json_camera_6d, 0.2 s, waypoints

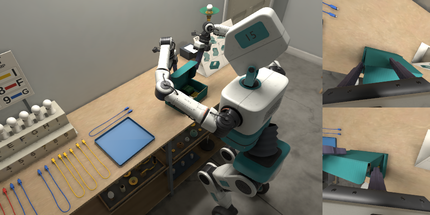R 227 -261 1584, -22 86 47, 68 -21 70, 0. L 72 -185 1497, 17 62 76, 31 -77 55, 100. Base. Camera 1858, -6 -72 -69
{"right": {"position": [0.227, -0.261, 1.584], "rotation": [-0.699, -0.473, 0.537, 0.681, -0.211, 0.701], "gripper": 0.000}, "left": {"position": [0.072, -0.185, 1.497], "rotation": [-0.934, -0.143, 0.328, 0.313, -0.771, 0.554], "gripper": 0.100}, "base": [0.000, 0.000, 0.000]}

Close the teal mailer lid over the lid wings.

{"right": {"position": [0.242, -0.240, 1.583], "rotation": [-0.701, -0.469, 0.538, 0.680, -0.209, 0.703], "gripper": 0.000}, "left": {"position": [0.087, -0.167, 1.494], "rotation": [-0.934, -0.139, 0.330, 0.311, -0.772, 0.554], "gripper": 0.100}, "base": [0.000, 0.000, 0.000]}
